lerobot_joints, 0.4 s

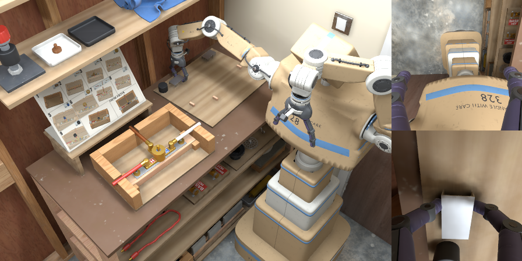R joints 29 107 -77 57 -54 38 -39, 57 -775 29, 0 0 -100, -5 100 0, 36, tips 0 -26 145, 0 27 146. L joints 170 -11 -124 76 -67 86 -100, 279 44 396, 0 0 -100, 0 -100 0, 126, tips 0 75 146, 0 -74 147. Torso joints 487. Base. Camera 1150 502 1446, -46 -50 -74, -70 71 -4
{"right_j1.pos": 29.2, "right_j2.pos": 107.1, "right_j3.pos": -76.9, "right_j4.pos": 56.5, "right_j5.pos": -54.5, "right_j6.pos": 37.9, "right_j7.pos": -38.9, "right_grip.pos": 28, "right_thumb_x.pos": 0.0, "right_thumb_y.pos": -25.7, "right_thumb_z.pos": 145.2, "right_index_x.pos": 0.0, "right_index_y.pos": 26.7, "right_index_z.pos": 145.8, "left_j1.pos": 169.8, "left_j2.pos": -11.2, "left_j3.pos": -124.2, "left_j4.pos": 75.7, "left_j5.pos": -66.5, "left_j6.pos": 86.4, "left_j7.pos": -100.0, "left_grip.pos": 100, "left_thumb_x.pos": 0.0, "left_thumb_y.pos": 74.6, "left_thumb_z.pos": 146.0, "left_index_x.pos": 0.0, "left_index_y.pos": -74.1, "left_index_z.pos": 146.5, "t1.pos": 487.4, "forward.pos": 0.0, "left.pos": 0.0, "turn_left.pos": 0.0}

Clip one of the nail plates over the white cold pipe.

{"right_j1.pos": 32.5, "right_j2.pos": 115.9, "right_j3.pos": -70.4, "right_j4.pos": 69.2, "right_j5.pos": -61.2, "right_j6.pos": 31.5, "right_j7.pos": -31.6, "right_grip.pos": 17, "right_thumb_x.pos": 0.0, "right_thumb_y.pos": 7.3, "right_thumb_z.pos": 130.2, "right_index_x.pos": 0.0, "right_index_y.pos": -20.5, "right_index_z.pos": 119.9, "left_j1.pos": 169.8, "left_j2.pos": -11.0, "left_j3.pos": -124.1, "left_j4.pos": 75.8, "left_j5.pos": -66.6, "left_j6.pos": 86.3, "left_j7.pos": -100.0, "left_grip.pos": 100, "left_thumb_x.pos": 0.0, "left_thumb_y.pos": 74.6, "left_thumb_z.pos": 146.0, "left_index_x.pos": 0.0, "left_index_y.pos": -74.1, "left_index_z.pos": 146.5, "t1.pos": 487.4, "forward.pos": -0.1, "left.pos": 0.0, "turn_left.pos": 0.0}
